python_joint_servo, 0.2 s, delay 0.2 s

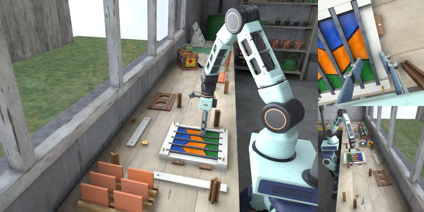R joints 35 32 -16 120 17 31 -64, 306 -311 45, 0 0 -100, 0 -100 0, 54. Torso joints 385. Base. Camera 246 835 708, 23 -87 -43, -96 -26 1
arm.servo_j([0.605, 0.552, -0.284, 2.090, 0.300, 0.536, -1.114])
arm.gripper.move(0.054)
torso.move(0.385)
base.move(0.000, 0.000, 0.000)

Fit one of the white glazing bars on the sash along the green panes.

arm.servo_j([0.548, 0.463, -0.316, 2.044, 0.233, 0.667, -1.073])
